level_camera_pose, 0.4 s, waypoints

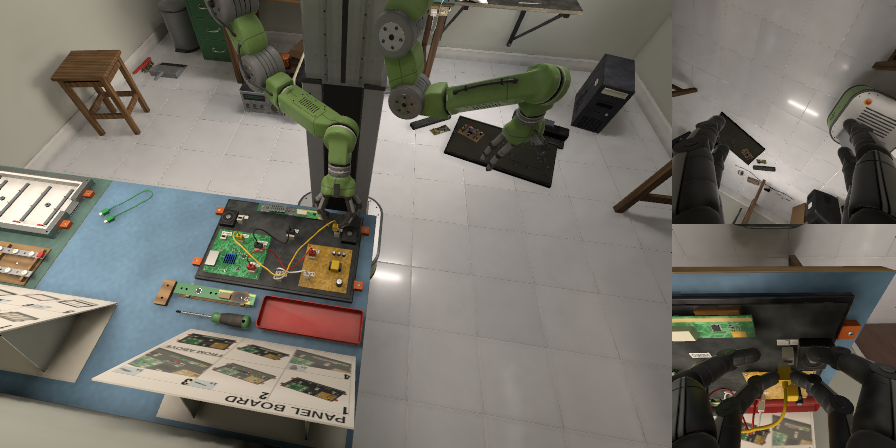R 9 769 517, -4 91 -42, 99 -2 -13, 44, tips 18 -30 130, 18 30 131, -18 14 144, -18 -13 144. L 516 650 674, 22 96 14, -95 25 -20, 126, tips 18 74 147, 18 -74 147, -18 -74 147, -18 74 147. Base. Camera 825, 1 83 55, 100 -1 0
R502692379496591458599498487044t500500500i500500500m500500500r500500500 L629662418522596514405525480126t500500500i500500500m500500500r500500500 B500500500

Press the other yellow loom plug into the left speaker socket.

R502693379496591458599498487044i500499499m500482492r500517492
